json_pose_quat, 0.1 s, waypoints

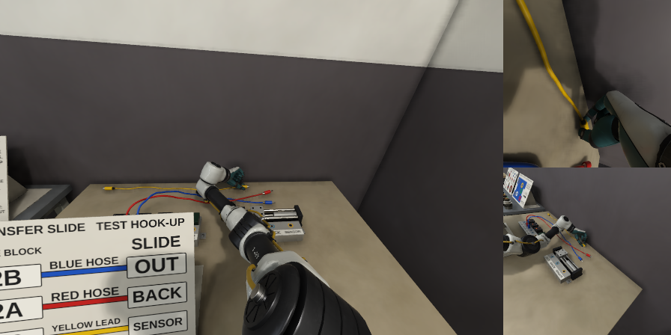R 352 -759 13, -63 -33 -70, 46 -89 0, 3, tips 15 35 125, 15 63 127, 6 44 74, -10 40 66, -22 39 60. Base. Head -67 29. Camera 62 -89 563, 30 -80 -52, -92 -38 6
{"arm": {"position": [0.352, -0.759, 0.013], "rotation": [0.094, 0.895, 0.220, -0.376], "gripper": 0.003, "thumb": [0.015, 0.035, 0.125], "index": [0.015, 0.063, 0.127], "middle": [0.006, 0.044, 0.074], "ring": [-0.010, 0.040, 0.066], "little": [-0.022, 0.039, 0.060]}, "base": [0.000, 0.000, 0.000], "head": [-1.176, 0.512]}

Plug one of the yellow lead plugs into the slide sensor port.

{"arm": {"position": [0.351, -0.758, 0.011], "rotation": [0.088, 0.897, 0.223, -0.370], "gripper": 0.000, "thumb": [0.018, 0.058, 0.116], "index": [0.020, 0.038, 0.116], "middle": [0.006, 0.044, 0.071], "ring": [-0.010, 0.040, 0.063], "little": [-0.020, 0.040, 0.056]}, "base": [0.000, 0.000, 0.001], "head": [-1.174, 0.512]}
